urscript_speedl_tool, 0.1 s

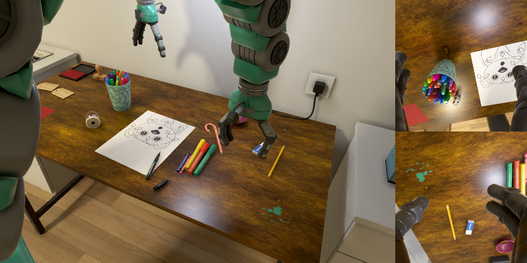R 120 421 495, 0 100 0, -82 1 57, 73, tips 0 -50 146, 12 40 147, -12 40 147. L -164 368 966, 0 100 0, 70 0 -72, 126, tips 0 75 145, 12 -74 147, -12 -74 147. Camera 598, 1 61 79, 100 -2 0

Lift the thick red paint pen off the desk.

speedl(in_tool([-0.032, 0.207, 0.099, -0.01, -0.05, -0.29]), a=5) # right
rq_move(145) # right
set_thumb([0.000, 0.025, 0.000]) # right
set_index([0.000, -0.034, 0.000]) # right
set_middle([0.000, -0.034, 0.000]) # right
speedl(in_tool([0.000, 0.000, 0.000, 0.00, 0.00, 0.00]), a=5) # left
rq_move(0) # left
set_thumb([0.000, 0.000, 0.000]) # left
set_index([0.000, 0.000, 0.000]) # left
set_middle([0.000, 0.000, 0.000]) # left
